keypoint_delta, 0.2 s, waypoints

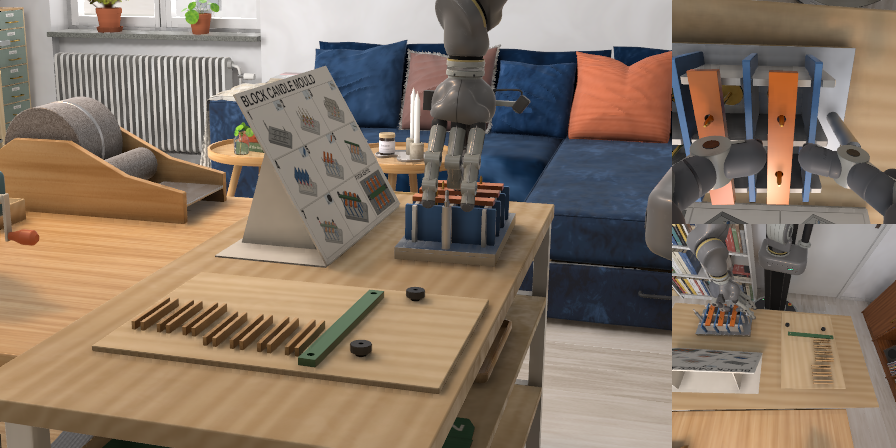R 198 374 1651, -2 100 -2, -30 -3 -95, 22, tips 0 -25 158, 30 97 176, 0 21 160, -30 97 175. Camera 1264, 0 26 97, 100 1 0

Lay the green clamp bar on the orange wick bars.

R491470482502500493499500504t500501500i500517490m500500500r500520488
